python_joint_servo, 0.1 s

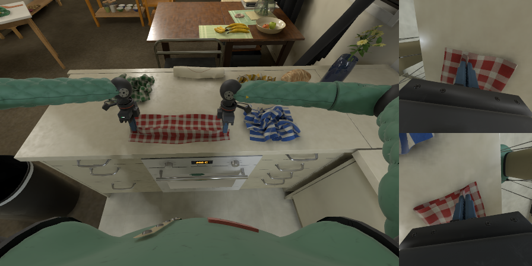R joints 71 43 -94 115 -98 84 -16, 595 -124 941, -22 1 -97, -97 3 22, 2. L joints 83 59 -109 114 87 -76 -37, 608 321 940, -22 1 -97, 97 -3 -22, 3. Torso joints 832. Base. Head 0 55. Camera 130 1 1583, 57 0 -82, 0 -100 0
right.servo_j([1.234, 0.757, -1.645, 2.002, -1.710, 1.459, -0.282])
right.gripper.move(0.002)
left.servo_j([1.443, 1.038, -1.895, 1.988, 1.510, -1.334, -0.652])
left.gripper.move(0.003)
torso.move(0.832)
base.move(0.000, 0.000, 0.000)
head.move(-0.002, 0.959)

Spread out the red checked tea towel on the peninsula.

right.servo_j([1.233, 0.769, -1.661, 2.054, -1.845, 1.427, -0.223])
right.gripper.move(0.000)
left.servo_j([1.430, 1.069, -1.893, 2.038, 1.387, -1.259, -0.603])
left.gripper.move(0.000)
